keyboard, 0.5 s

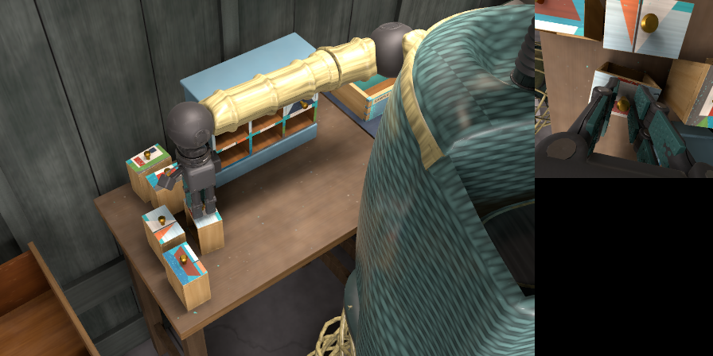R -138 972 774, 0 100 0, -44 0 90, 24. Camera 1899, 0 75 66, 100 0 0

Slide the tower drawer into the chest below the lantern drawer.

> d2 f3 w1 x21
